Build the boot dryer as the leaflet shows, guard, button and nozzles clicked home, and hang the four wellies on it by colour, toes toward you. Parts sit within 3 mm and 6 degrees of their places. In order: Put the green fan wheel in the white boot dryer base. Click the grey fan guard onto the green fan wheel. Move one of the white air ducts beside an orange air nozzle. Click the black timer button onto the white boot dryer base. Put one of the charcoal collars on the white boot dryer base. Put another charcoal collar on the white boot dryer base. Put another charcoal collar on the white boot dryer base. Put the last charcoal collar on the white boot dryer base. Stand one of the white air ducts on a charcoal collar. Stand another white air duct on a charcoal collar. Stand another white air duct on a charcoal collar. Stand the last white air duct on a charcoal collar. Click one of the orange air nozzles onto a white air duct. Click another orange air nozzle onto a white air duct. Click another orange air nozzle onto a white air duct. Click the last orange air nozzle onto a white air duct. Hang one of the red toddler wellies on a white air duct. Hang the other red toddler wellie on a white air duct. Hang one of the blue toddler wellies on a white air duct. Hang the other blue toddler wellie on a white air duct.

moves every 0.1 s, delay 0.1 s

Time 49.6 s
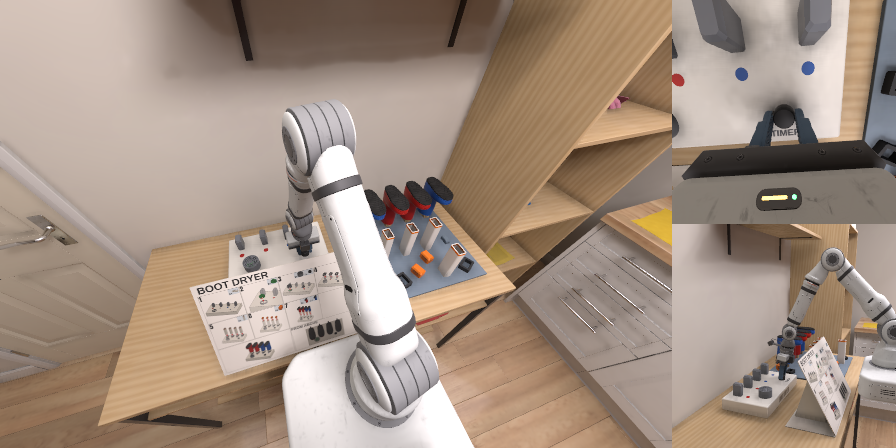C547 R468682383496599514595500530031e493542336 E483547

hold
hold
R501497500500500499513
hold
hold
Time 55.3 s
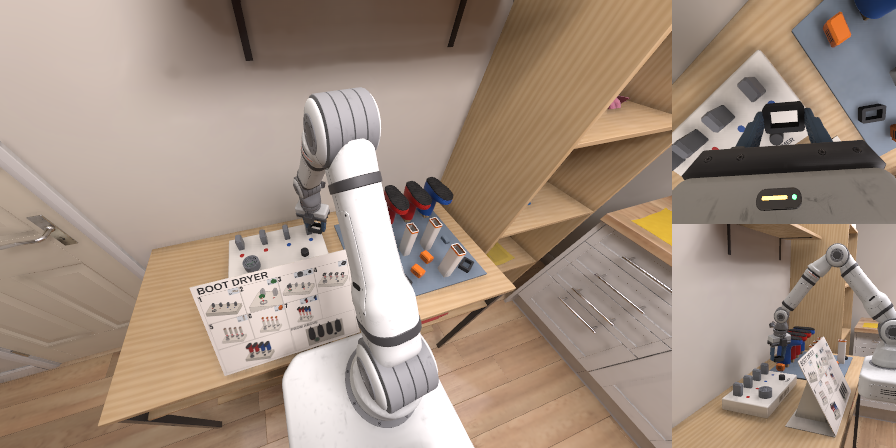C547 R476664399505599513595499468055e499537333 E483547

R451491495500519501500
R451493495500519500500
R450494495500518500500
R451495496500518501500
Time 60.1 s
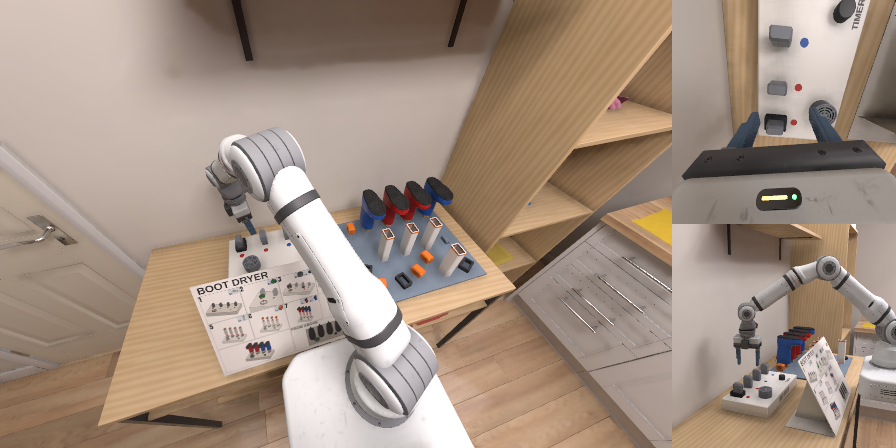C547 R423655392507600504548501413071e472551331 E483547

R552517498497486503500
R552517496497486503500
R552516494497486503500
R552516493498486502500
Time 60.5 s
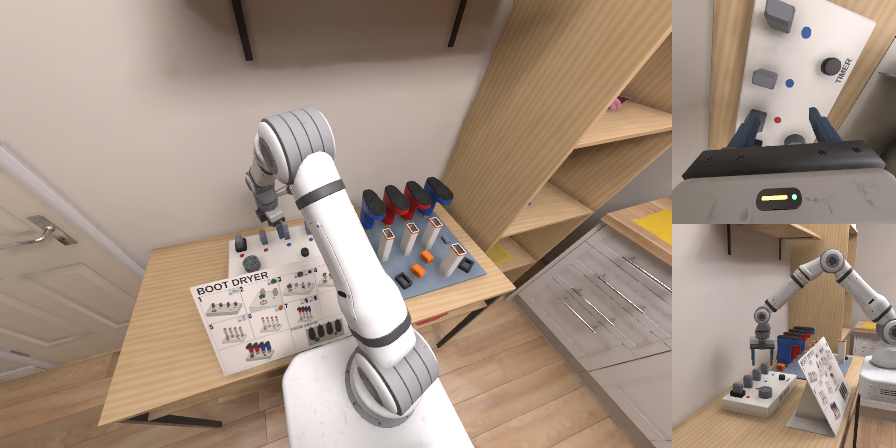C547 R446662392501600501566500425071e484544332 E483547

R552516491497487502500
R552515489497487502500
R552515488497487502500
R552515487497488502500
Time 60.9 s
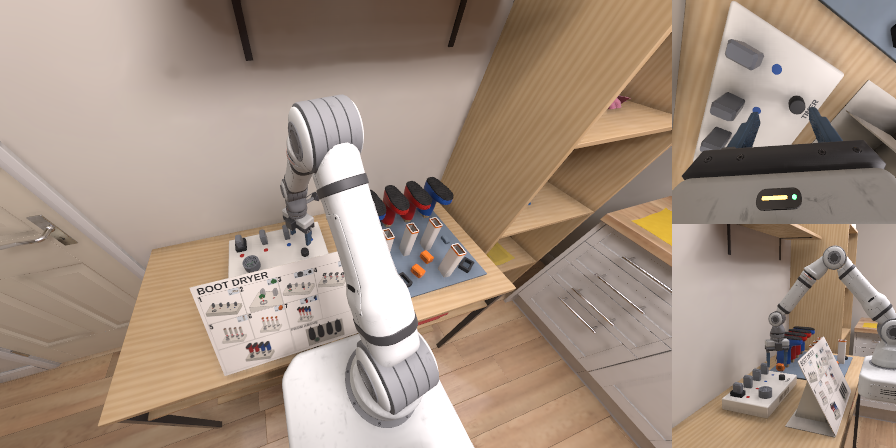C547 R468669388498600497579500439071e495540334 E483547

R552515487497488502500
R552515486497488501500
R552514485497488501500
R551514484497488501500
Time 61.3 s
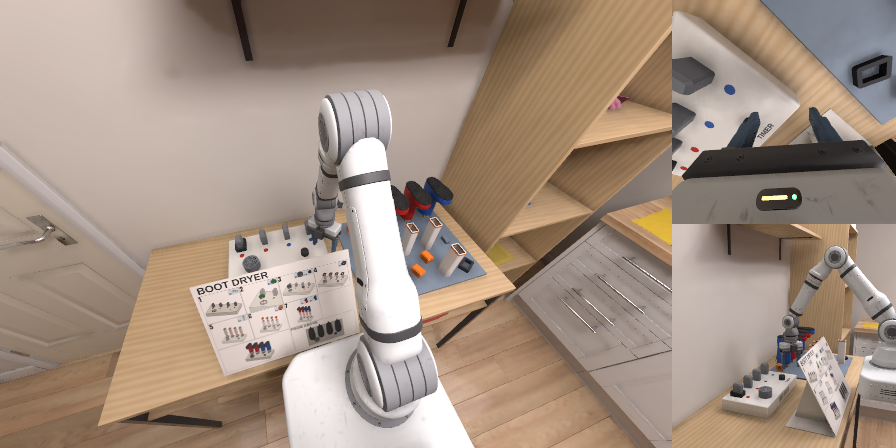C547 R490676382496600492589500454071e506539337 E483547

R551514483497488501500
R552514482497488500500
R551514483497488500500
R548514483496489500500
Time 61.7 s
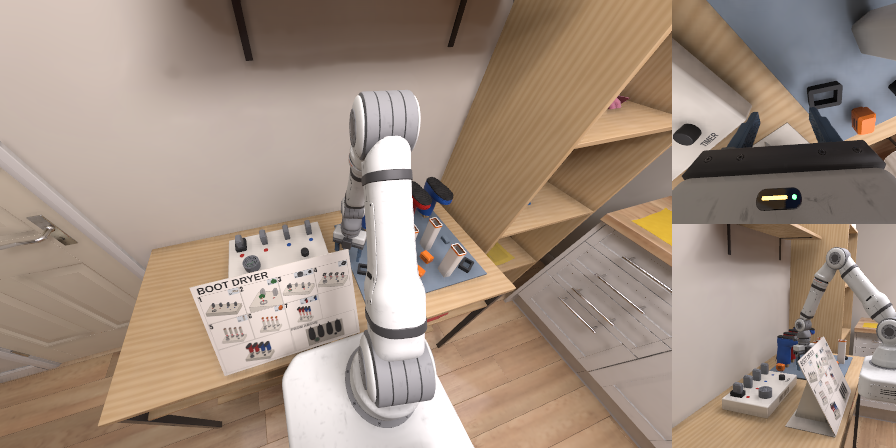C547 R512682375496599487595500470071e518540341 E483547

R538514487497491500500
R525513491498494500500
R512508496
R504503498
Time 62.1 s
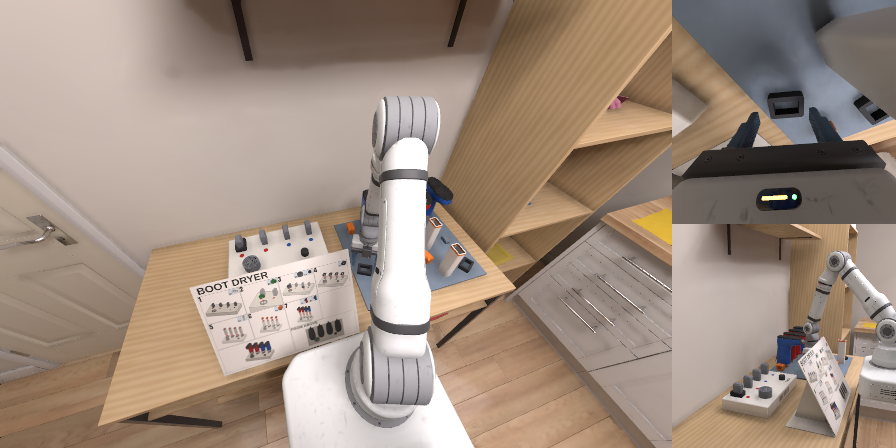C547 R526687370497598483598500481071e527543345 E483547

hold
hold
R499506501
R499513501
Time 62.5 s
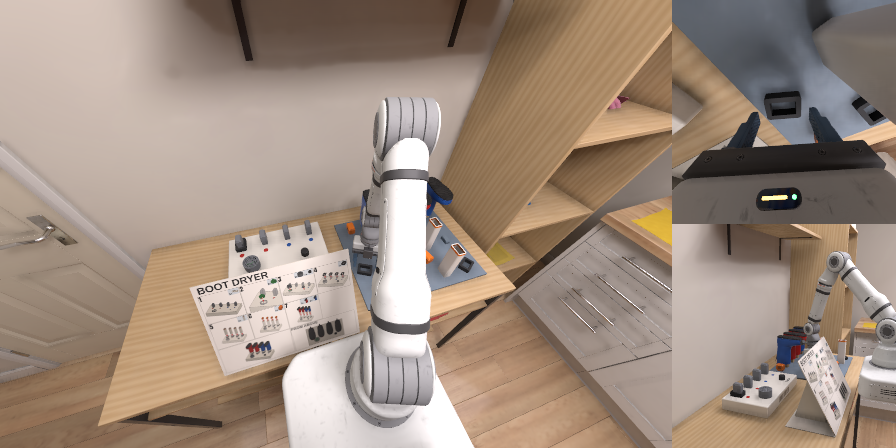C547 R527688370497599483598500481071e528543345 E483547

R500516500
R500514499
R500508500
hold
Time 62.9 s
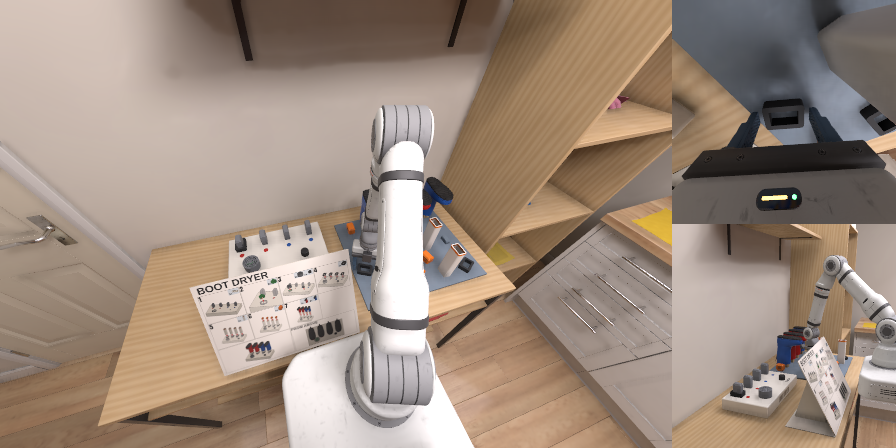C547 R527694370497598483598500481071e528548349 E483547

hold
R500499499501500500479
R500500500
R500500500500500500500
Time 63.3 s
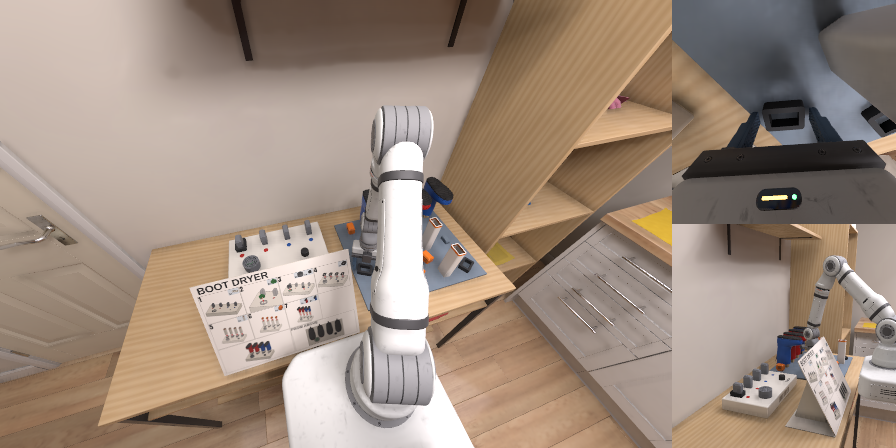C547 R527694370497599484598500481070e528548350 E483547

hold
hold
hold
hold
R500500500500500500494
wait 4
R498488500
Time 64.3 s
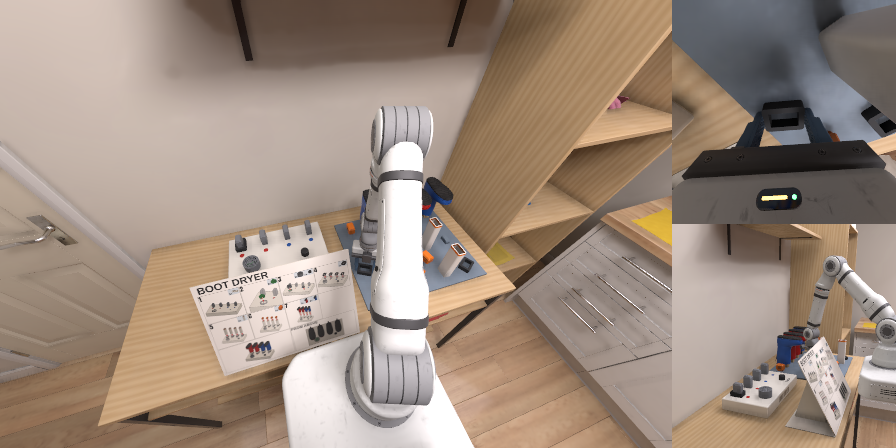C547 R527694370497599483598500481055e528548350 E483547

R494475501500502500500
R482467504500506500500
R468466508500510500500
R458469512500512500500
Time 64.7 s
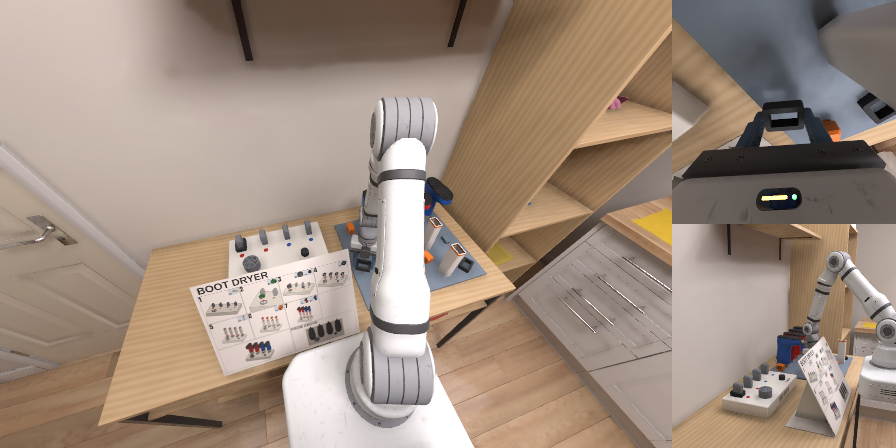C547 R523686371496599484597500477055e525542344 E483547

R453475513500514501500
R451479514500515501500
R450482514499515501500
R449484514500516501500
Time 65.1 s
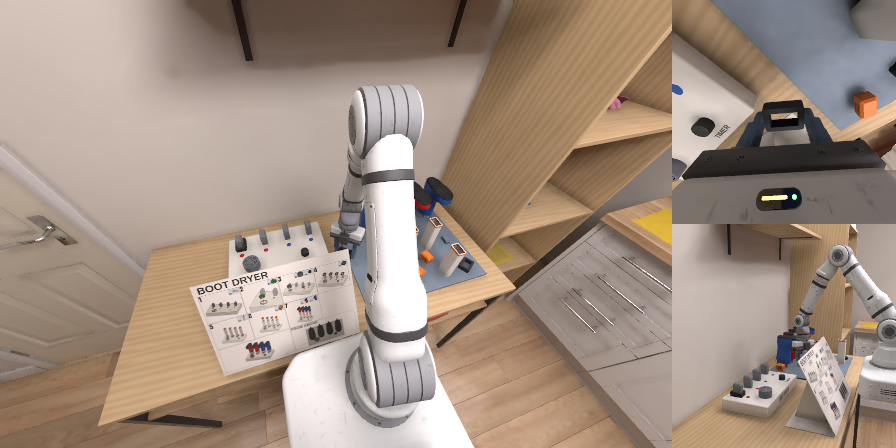C547 R504674376493599485591500459055e516537337 E483547

R449485514500516500500
R448486514500516500500
R448489515500516501500
R448491515500516501500
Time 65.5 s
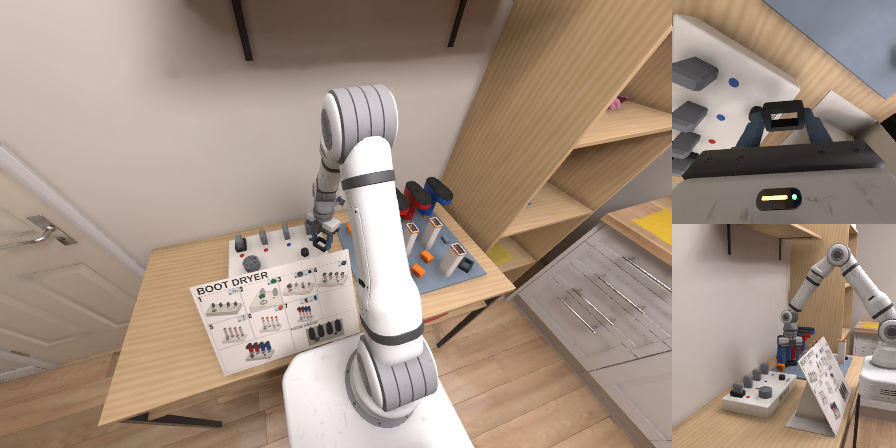C547 R482668382490599487579499439055e506537335 E483547

R448492515500516501500
R448493515501516500500
R448495515501516500500
R447497515500516501500
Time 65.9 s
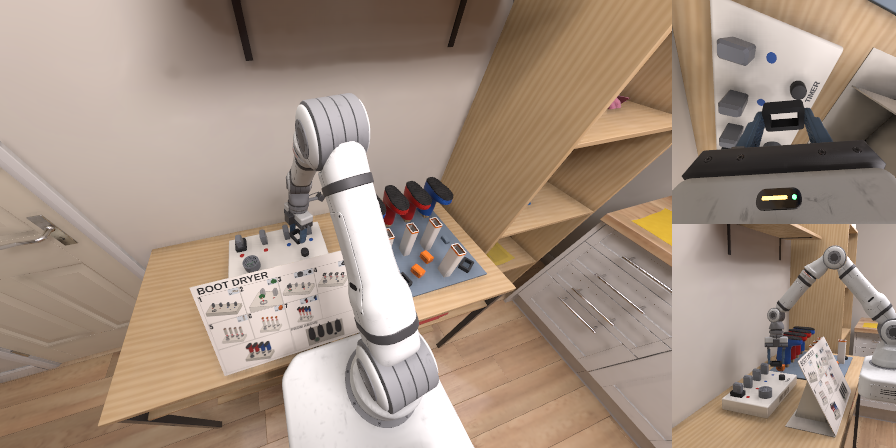C547 R460664388487599489562500422055e496540335 E483547

R447499515500516501500
R448501515500516500500
R451502514500515500500
R461505511501512501500
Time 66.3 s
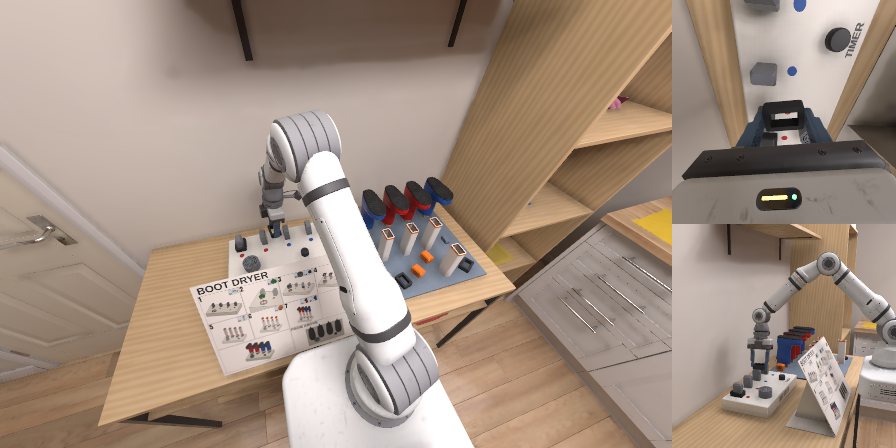C547 R437664395485599493542499409055e485548338 E483547

R474507508501508501500
R488505504
R496502501500502500500
hold
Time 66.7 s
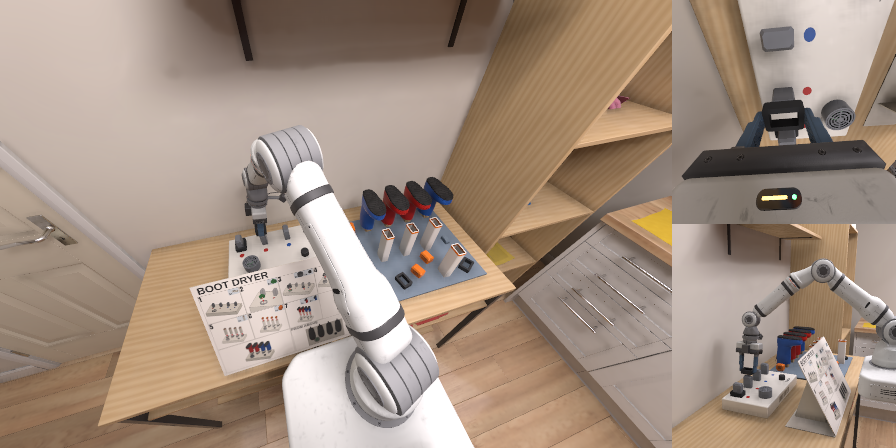C547 R425666398484599495530500405055e479554340 E483547

hold
hold
hold
R501505500
R501510499
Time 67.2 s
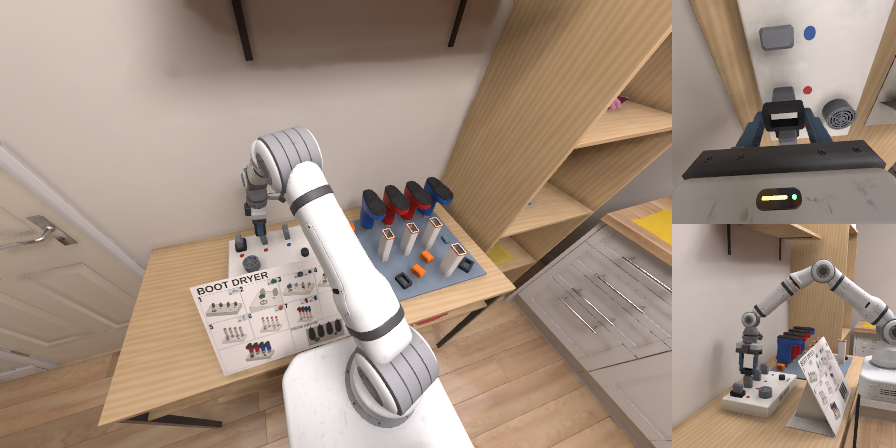C547 R425666398484599495529500404055e479554340 E483547

R500514500
R500515500500499501500
R500518500
R501521500500500500500
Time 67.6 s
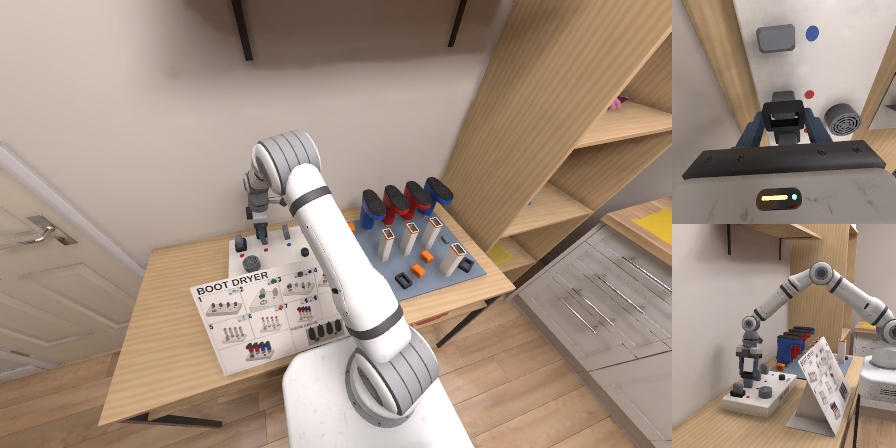C547 R425672398484599495530500405055e478557341 E483547

R500523500
R500521500
R500515500
R500508500
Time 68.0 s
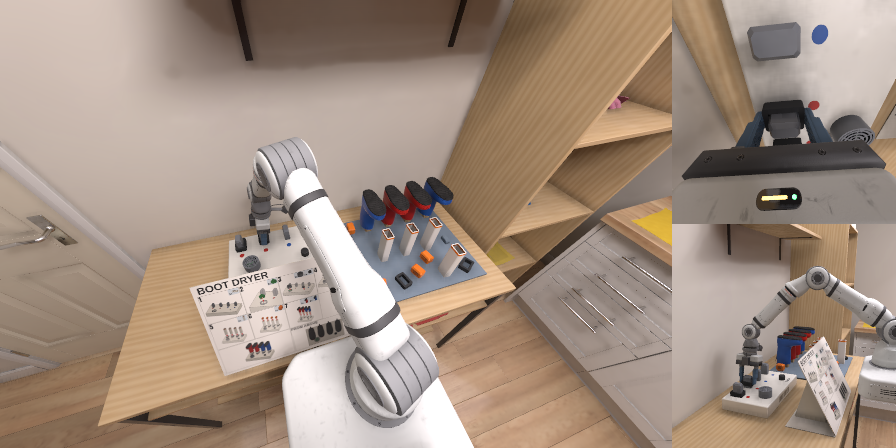C547 R425681398484599495530500405055e476562344 E483547

hold
hold
R500500500
hold
R500500500500500500513
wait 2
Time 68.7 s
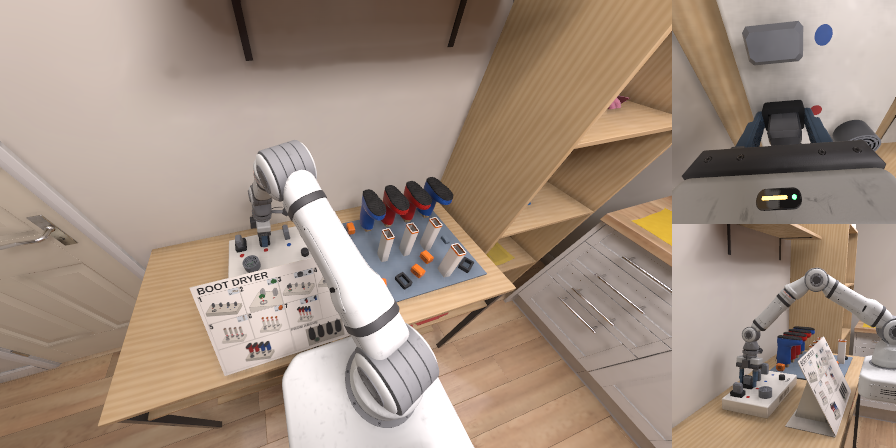C547 R425683398484599495530500405055e475563345 E483547

hold
hold
hold
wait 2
R500487499
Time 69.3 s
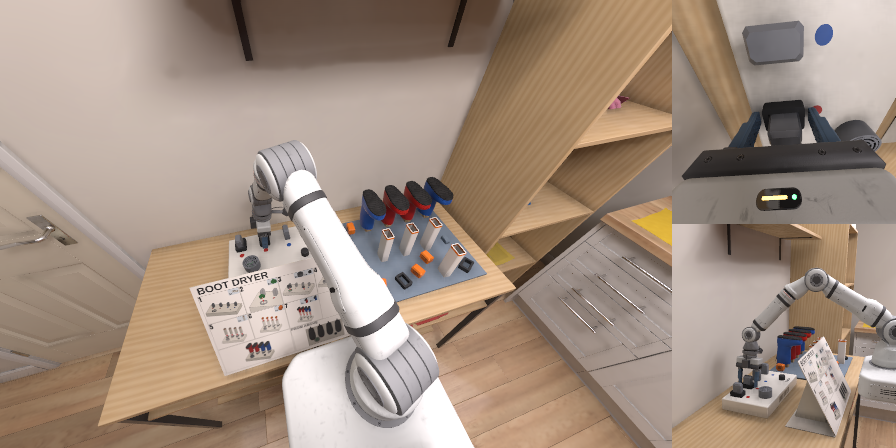C547 R425683398484599495530500405068e475563345 E483547

R501473499500500500486
R505458499
R512451499500499500500
R521451497500498500500
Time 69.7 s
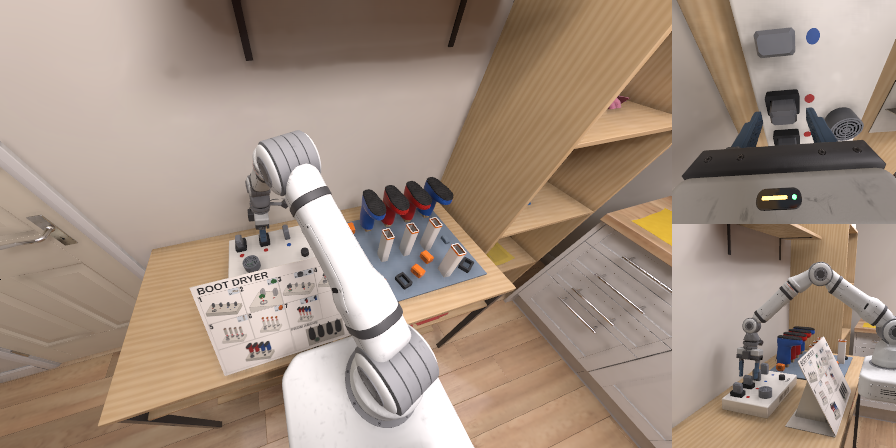C547 R426670398484599495530500405058e478557342 E483547

R531456496500497500500
R540464495500497500500
R547472495499497500500
R551481494499496499500
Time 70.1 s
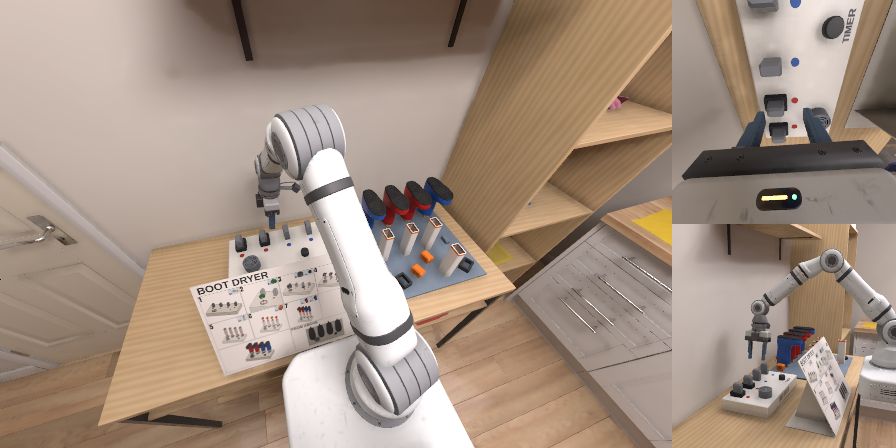C547 R440653396483598495534501406054e488543335 E483547

R553487494500496499500
R554493494500496500500
R555496494500496500500
R556499494500495499500
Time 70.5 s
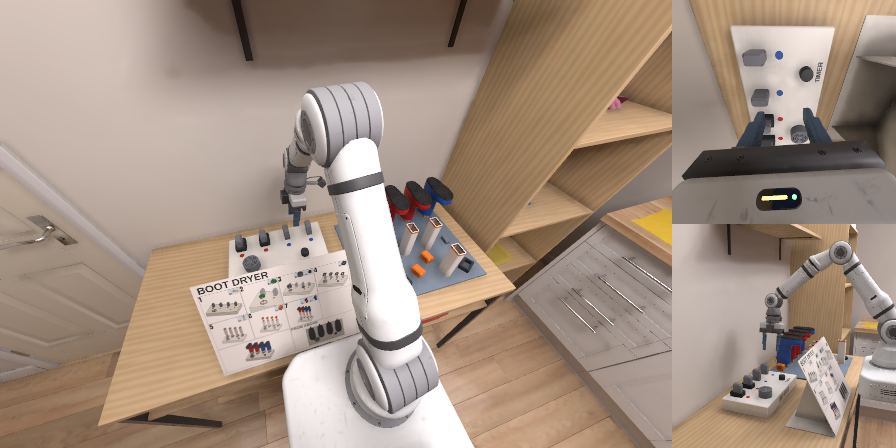C547 R463648394484598494539501408054e501535330 E483547

R555500493500495499500
R555500493500496499500
R556500494500496500500
R555500494500496500500
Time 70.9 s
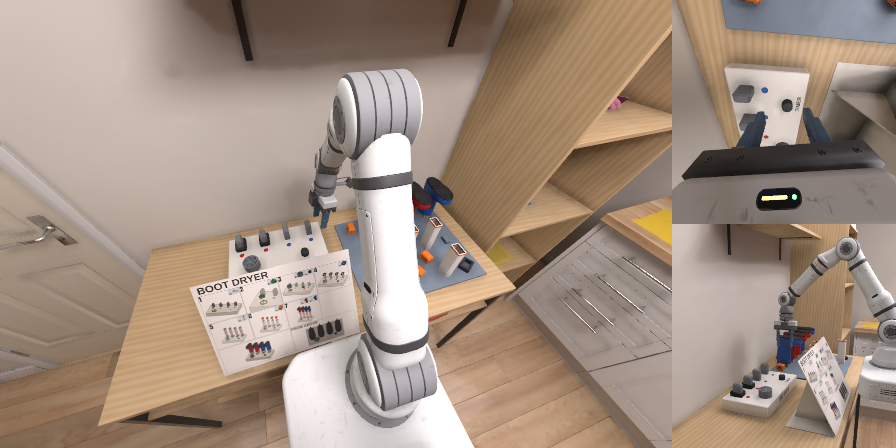C547 R487648392485599493545501411054e512530327 E483547

R555501494499496499500
R555500494499496499500
R555500494500496499500
R555500494500496499500
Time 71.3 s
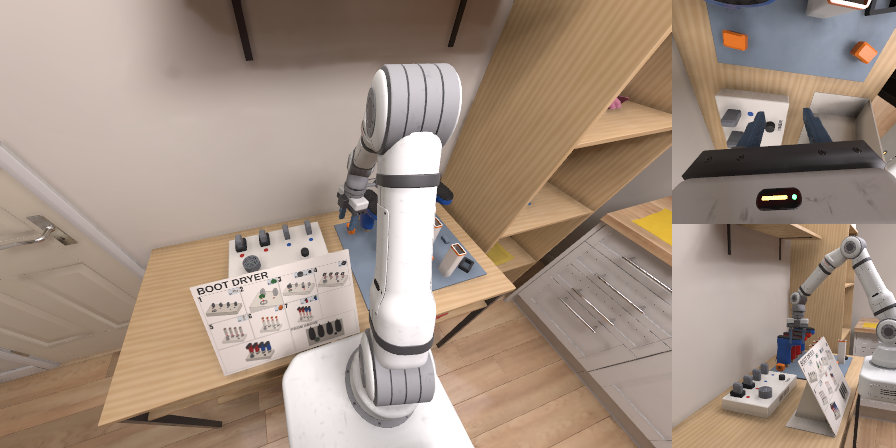C547 R510648389485598491550500414054e522528325 E483547

R555501493500495499500
R555501494500495500500
R556500494500496500500
R556500494500496499500
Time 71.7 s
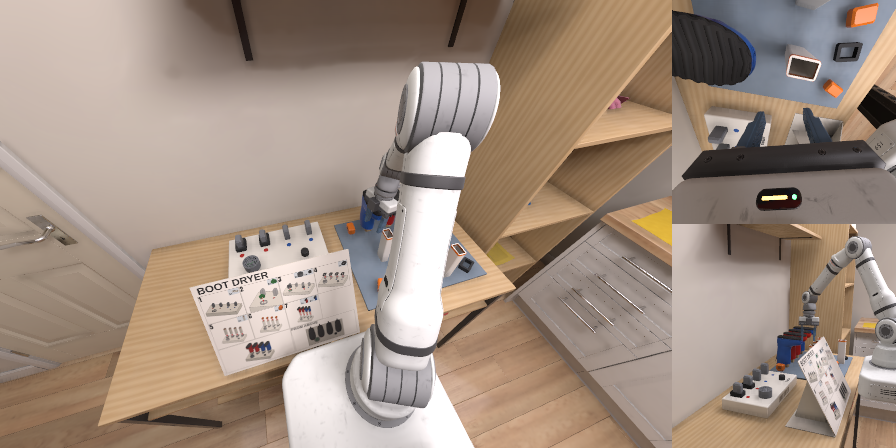C547 R534648387485598491556501417054e531527324 E483547

R555500494500496499500
R555500494500496499500
R555500494500496499500
R555501494500496500500
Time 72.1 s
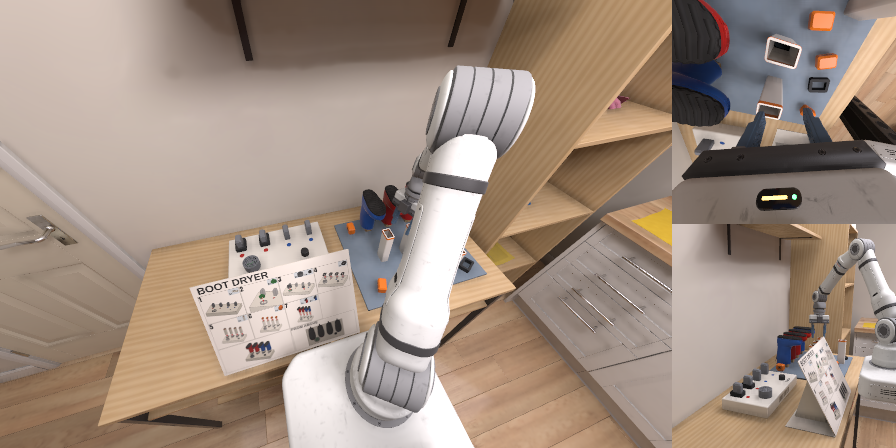C547 R558648384486599490561500421054e541529323 E483547

R555501494500496500500
R556501494500495499500
R555500494499495499500
R555502494499496499500
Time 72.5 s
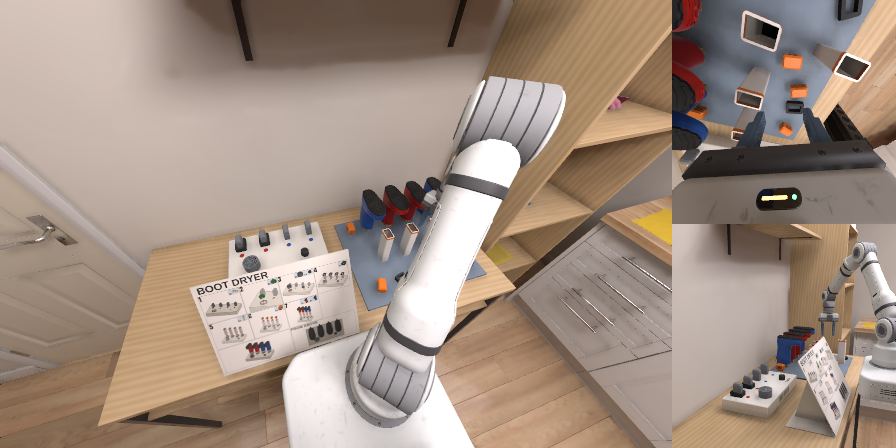C547 R582649382487599489566501425054e552532324 E483547

R555505494500496500500
R554510494500496500500
R552516494500496499500
R548524495500496499500
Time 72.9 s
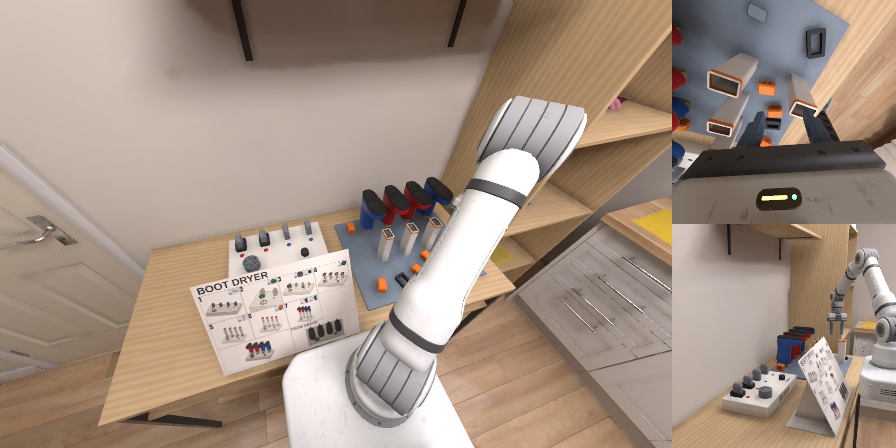C547 R605652379487598488571500429054e564538326 E483547

R544531495500497499500
R538539496500497499500
R530545497
R521549498500498500500
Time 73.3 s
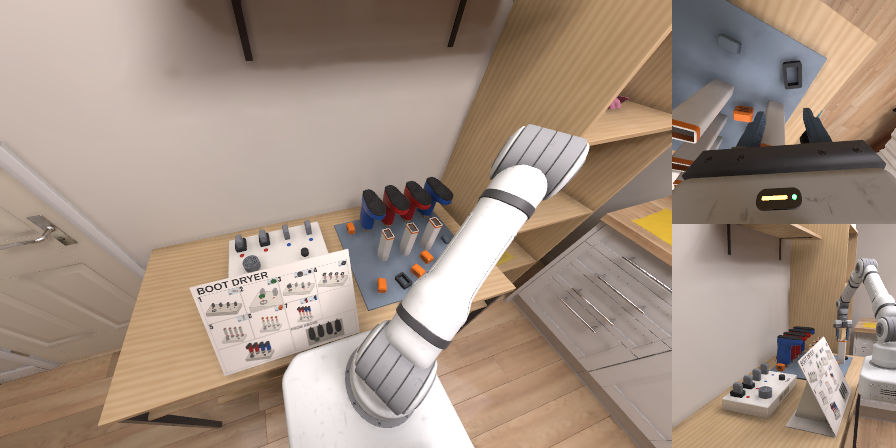C547 R623666377488598487574500433054e577549330 E483547

R514550499
R507542499
R502530500
R500515500
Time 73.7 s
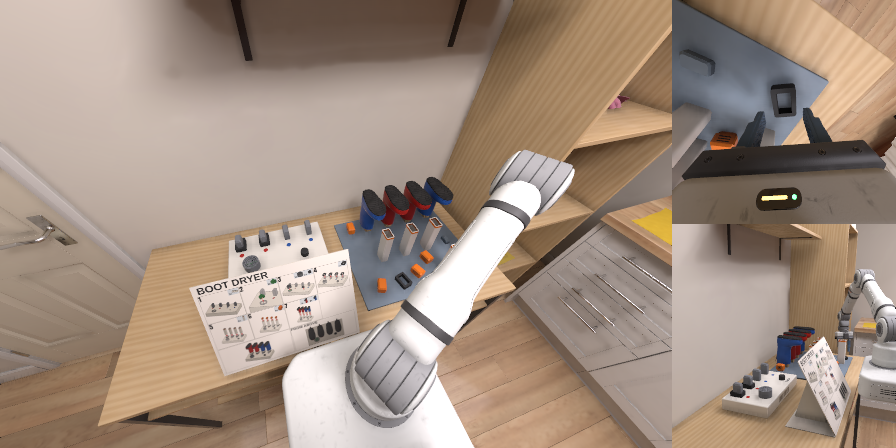C547 R628685377488598487575500434054e586563335 E483547

hold
hold
hold
hold
R500507500
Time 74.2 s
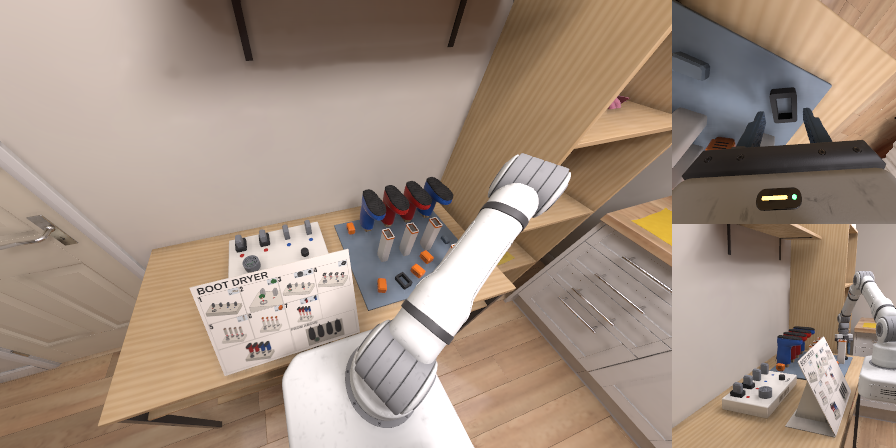C547 R628688377489598487575500434054e587565336 E483547

R500514499
R500516499
R500513500
R500508500
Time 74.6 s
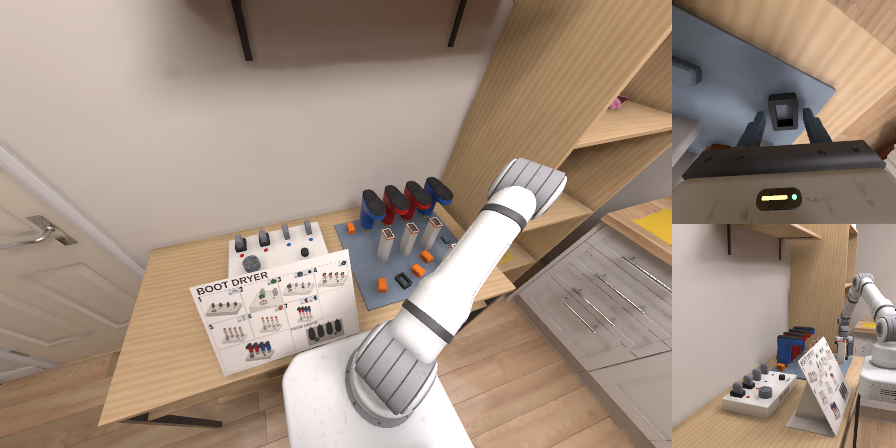C547 R628693376488598487575500434054e588568337 E483547

hold
hold
R500499500501500500480
hold
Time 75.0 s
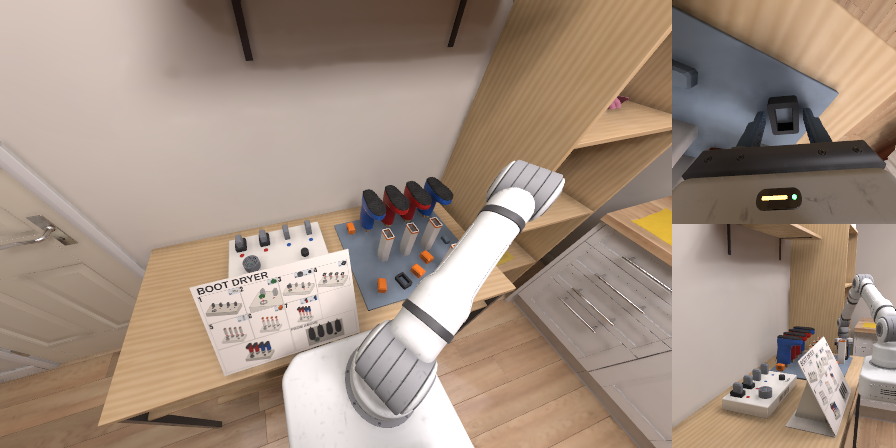C547 R628694377489598487575500434054e589569338 E483547

R500500500
hold
hold
hold
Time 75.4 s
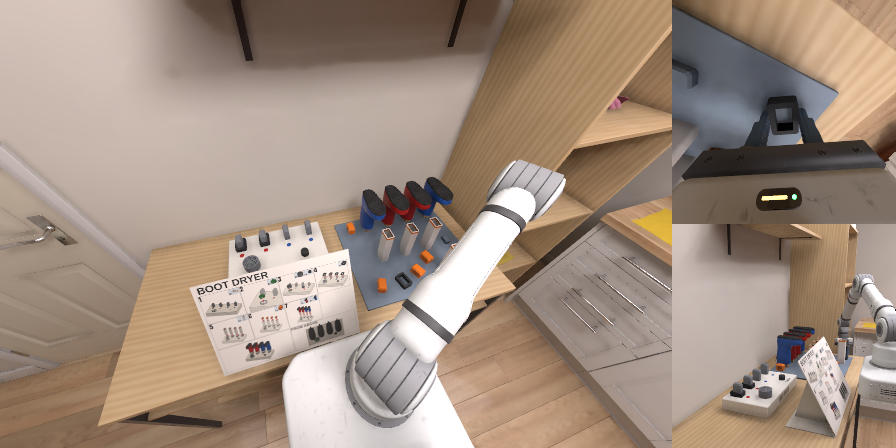C547 R628694377489599488575500434039e589569338 E483547

hold
R500500500500500500494
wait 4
R500487500
R499473500
R498457500
R496449500499499500500
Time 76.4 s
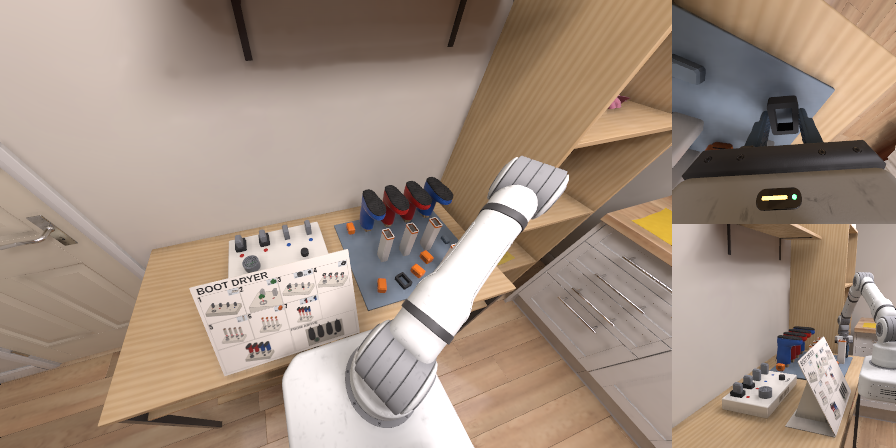C547 R628689377489599488575500434039e587566336 E483547

R493445501499498500500
R489446502500498500500
R484447502500498500500
R479449503500497500500
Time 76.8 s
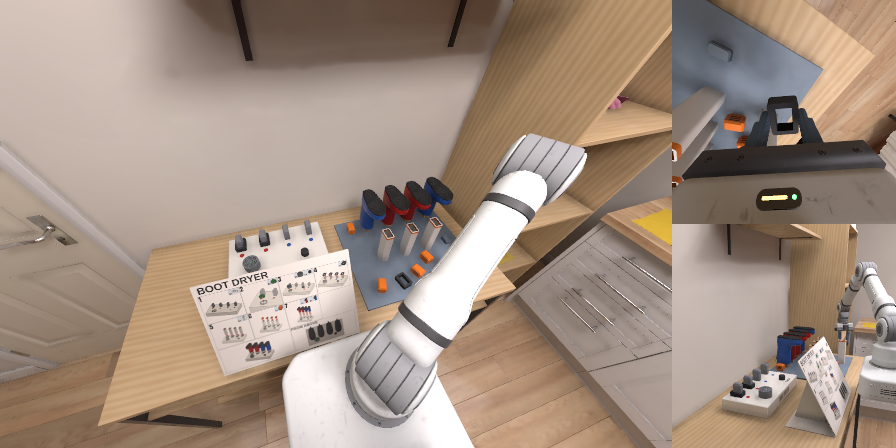C547 R625667377489599487576500435039e580552331 E483547

R471454505500495500500
R464459506500494501500
R457468507499493501500
R452477508499492500500
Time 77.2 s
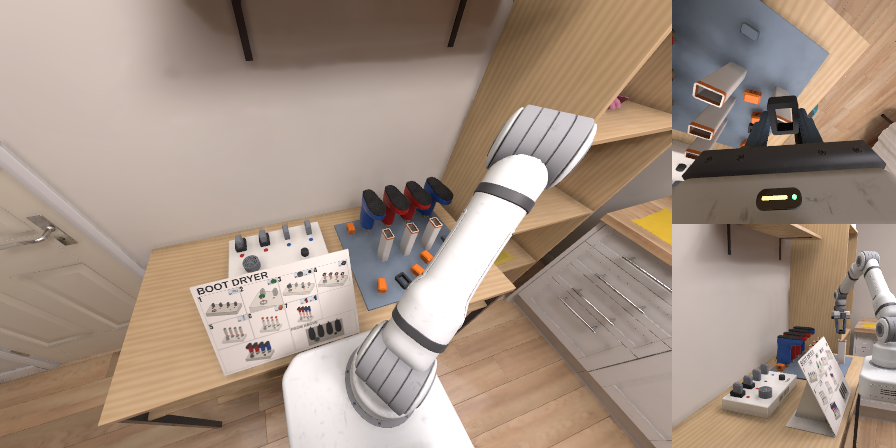C547 R613647379490599487580500440039e568540325 E483547

R448488508500492500500
R446494508500491501500
R446499509500491501500
R446501510500491501500
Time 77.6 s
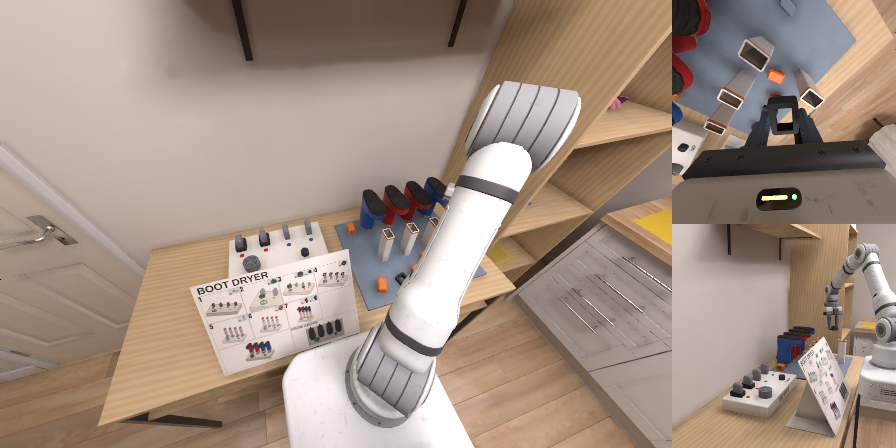C547 R592640382492599485587500451039e555532323 E483547

R446502509500491500500
R446503508500492500500
R445504508500492501500
R445504509500491501500
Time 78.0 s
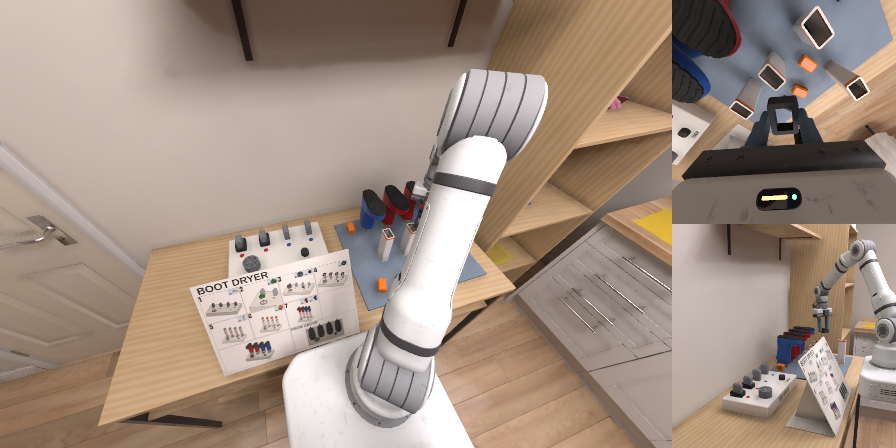C547 R568641386495599484593499462039e544529324 E483547

R446505510500491501500
R446506509500491501500
R446507508500491501500
R446507508501491500500
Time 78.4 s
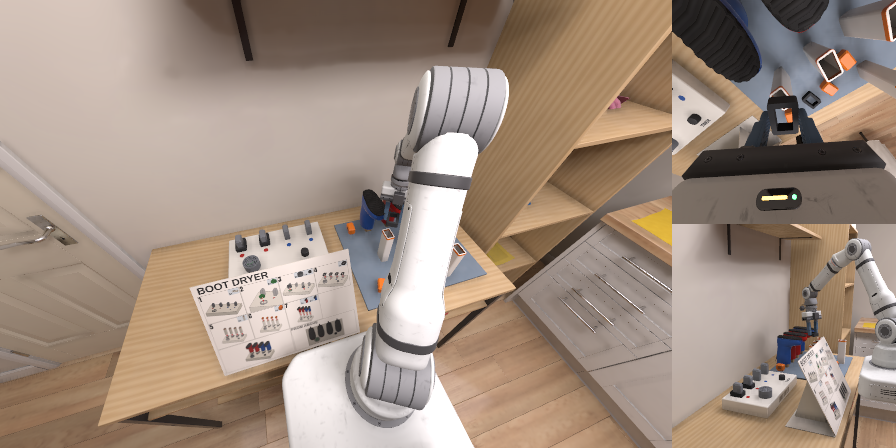C547 R545643390496599483597500475039e535529326 E483547

R446508509501492500500
R447508509500492501500
R447509509500491501500
R447510509500491501500
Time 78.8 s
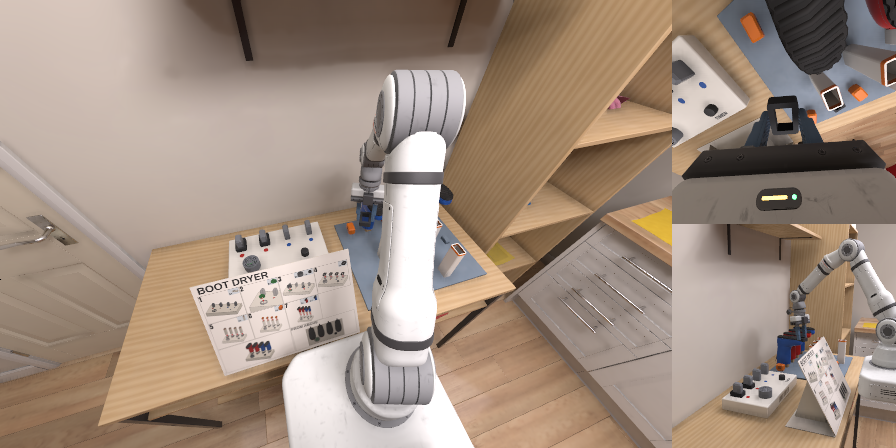C547 R522647393498599483599500488039e525531330 E483547

R446510509500491500500
R447510509500492500500
R447511509500492501500
R447512509500491501500
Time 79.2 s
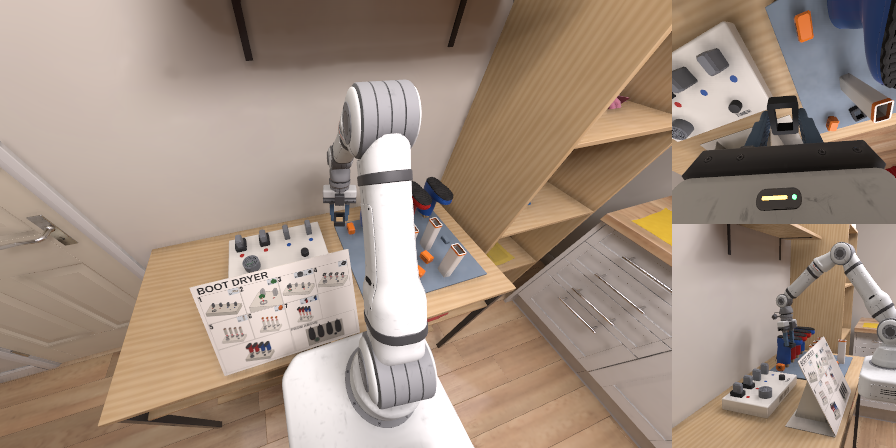C547 R499651397501599483600499501039e513535335 E483547

R447513509500491501500
R447513509501491500500
R448513508501492500500
R448513508500492501500
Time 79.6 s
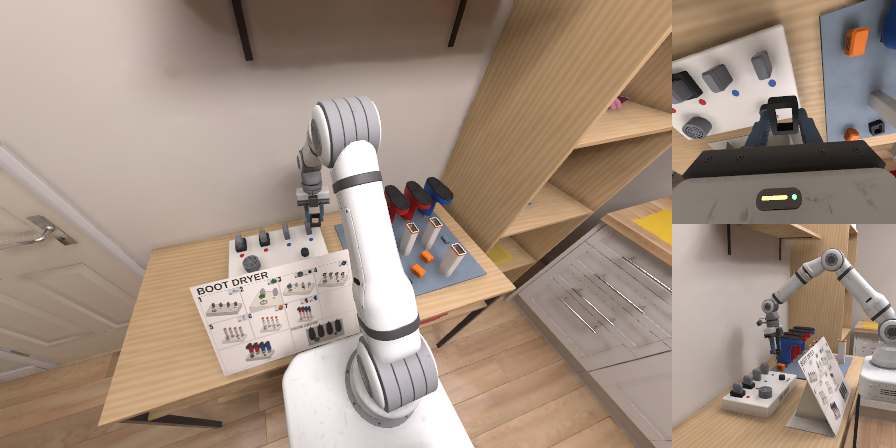C547 R476656401503599483599500514039e501543340 E483547

R448514509500492501500
R450515509500492501500
R461514506500493500500
R475513504500495500500
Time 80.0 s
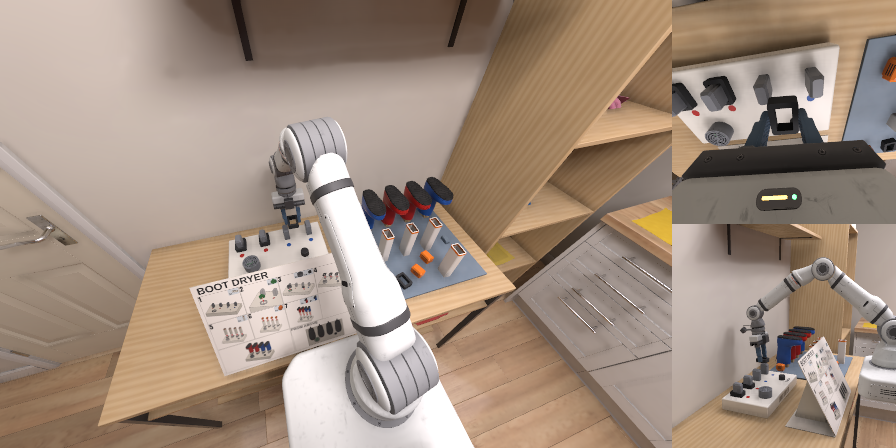C547 R454663404504599483597500526039e488553345 E483547

R489508502
hold
R500499500
hold
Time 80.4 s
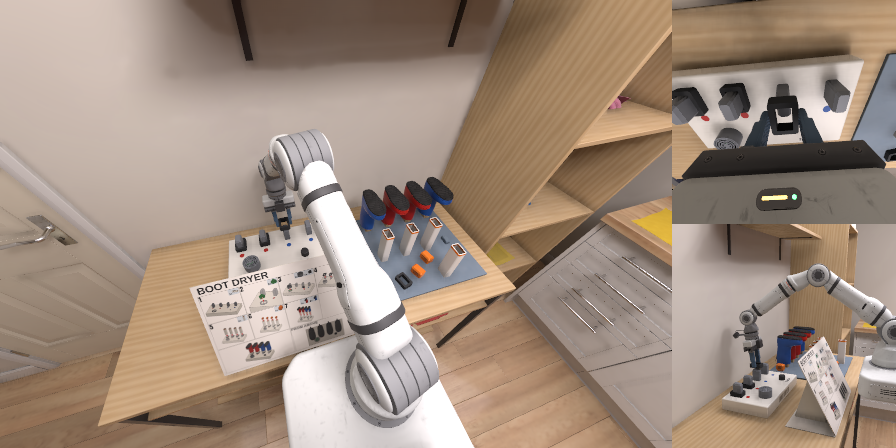C547 R447666405505598483595500530039e484558347 E483547

R500500500
R500505500
R500510499501500501500
R500513499
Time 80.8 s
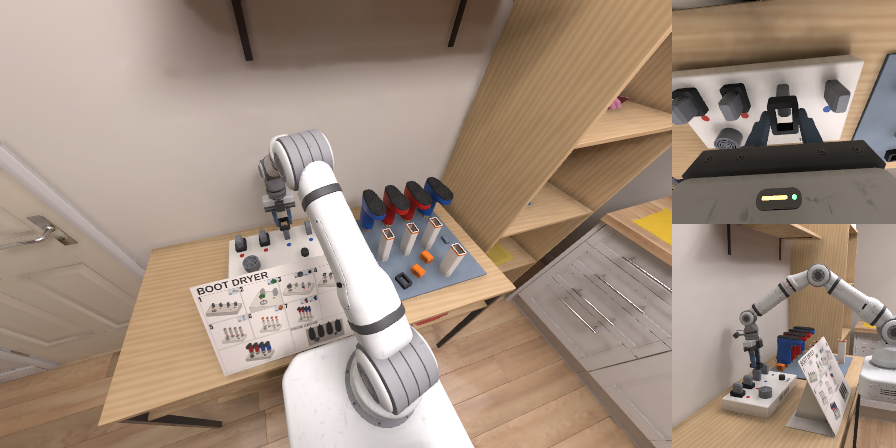C547 R447667405505599484595500530039e484559347 E483547

R501515500
R501518500
R500522500
R500522500
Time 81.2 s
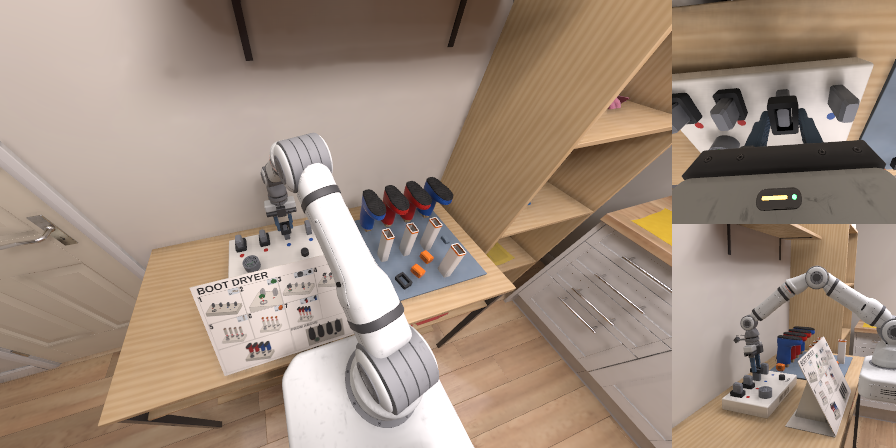C547 R447674405504599484595501530039e483561349 E483547

R500520500
R500514500
R500509500
hold
